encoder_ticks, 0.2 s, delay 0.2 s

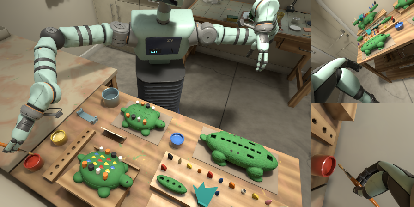R joints 103 87 -92 82 49 -55 47, 704 -548 117, 24 -74 -63, 97 13 22, 8, tips 13 27 105, 20 47 105, 5 48 105. L joints 27 88 41 128 139 -131 90, 411 358 207, 0 0 -100, -100 0 0, 81, tips 13 10 103, 18 -89 104, 3 -90 105. Torso joints 114. Base. Camera 1004 -112 632, -67 6 -74, 7 100 2
3220,3036,996,2977,2611,1421,2578,8,13,27,105,20,47,105,5,48,105,2360,3045,2513,3505,3634,555,3074,81,13,10,103,18,-89,104,3,-90,105,114,0,0,2048

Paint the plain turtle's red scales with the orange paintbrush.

3209,3026,988,2952,2571,1461,2564,0,13,30,104,20,45,105,5,47,105,2359,3044,2511,3506,3632,555,3073,81,13,10,103,18,-89,104,3,-90,105,114,0,0,2048
